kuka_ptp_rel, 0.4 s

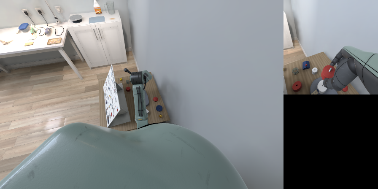R joints -42 13 121 -17 -96 49, 514 349 971, 5 33 -94, 99 -14 0, 28, tips 19 23 149, 19 87 150, 8 54 76, -14 51 68. Torso joints 643. Base. Head 35 58. Camera 87 40 1609, 44 30 -85, 57 -82 0

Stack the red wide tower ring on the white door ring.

PTP_REL {A1 3.17, A2 -5.82, A3 -6.74, A4 6.95, A5 14.11, A6 -5.53}
GRIP(12.6)
